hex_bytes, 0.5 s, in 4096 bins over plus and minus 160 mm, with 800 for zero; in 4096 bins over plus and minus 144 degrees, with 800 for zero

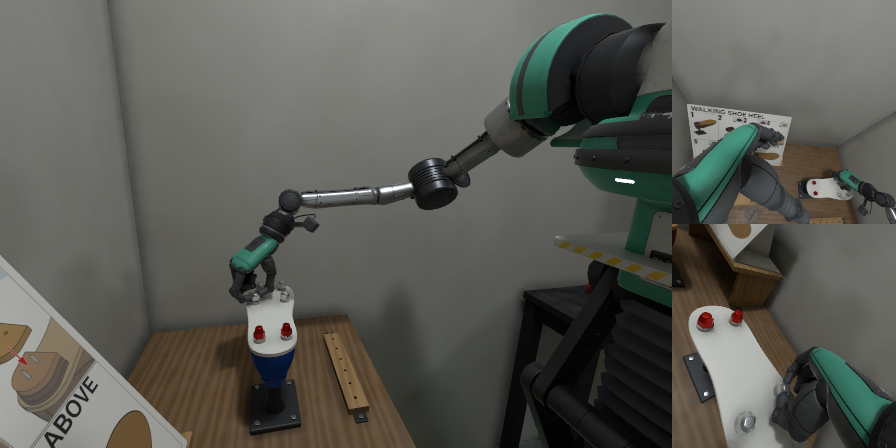R -164 325 626, 1 100 0, -74 1 -67, 4, tips 18 33 106, 18 61 108, 6 44 69, -10 40 62, -21 39 56. L -37 -152 229, -13 68 72, 85 -29 43, 96, tips 15 12 123, 21 -106 124, 4 -106 125, -13 -107 122, -28 -104 102. Base. Camera 494, 1 24 97, 100 -2 0

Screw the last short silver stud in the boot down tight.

80D7EC7FF7FE801AF1FFF80080080080C7F07FC8018077BF80280B7D17F880E7E5800800800800800800000800800800800800800800800800800800800800800800800800800
